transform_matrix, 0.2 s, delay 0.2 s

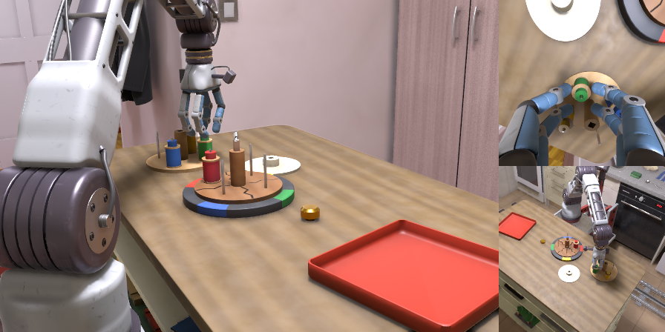R 700 498 82, 0 1 -100, -83 -56 -1, 29, tips 18 -22 146, 18 23 147, -18 22 146, -18 -22 146. Base. Camera 251 -664 373, 42 86 -30, 89 -44 -4
matrix: 0.555 -0.832 0.002 0.700 -0.832 -0.555 0.007 0.498 -0.005 -0.006 -1.000 0.082; gripper: 0.029; thumb: 0.018 -0.022 0.146; index: 0.018 0.023 0.147; middle: -0.018 0.022 0.146; ring: -0.018 -0.022 0.146
base: 0.000 0.000 0.000

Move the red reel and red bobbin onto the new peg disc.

matrix: 0.541 -0.841 0.003 0.687 -0.841 -0.541 0.009 0.460 -0.005 -0.008 -1.000 0.159; thumb: 0.018 -0.023 0.147; index: 0.018 0.022 0.147; middle: -0.018 0.023 0.147
